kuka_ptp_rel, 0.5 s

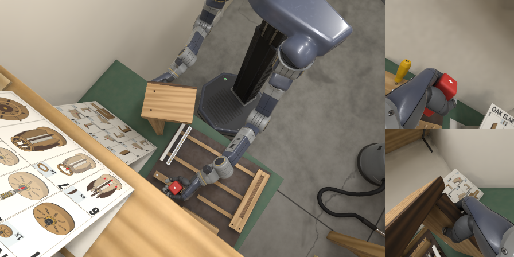R joints 41 14 -73 109 -24 -45 112, 548 -21 1067, 62 72 -32, 76 -65 3, 22, tips 15 25 125, 21 62 125, 5 62 126, -13 61 122, -28 60 109. L joints 31 36 -14 72 51 -38 40, 712 307 1091, 67 -70 -26, -72 -69 0, 11, tips 16 -27 123, 21 -59 123, 4 -48 122, -12 -53 121, -27 -70 109. Torso joints 656. Base. Camera 632 376 2103, -14 -20 -97, -82 57 0

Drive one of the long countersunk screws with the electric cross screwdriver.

R: PTP_REL {A1 0.07, A2 -0.04, A3 -0.03, A4 0.04, A5 0.02, A6 0.02, A7 -0.06}
R: GRIP(6.7)
L: PTP_REL {A1 0.00, A2 -0.02, A3 0.00, A4 0.06, A5 -0.04, A6 -0.02, A7 0.04}
L: GRIP(0.0)
L: SET_middle({middle_x 0.0, middle_y -1.8, middle_z 0.2})
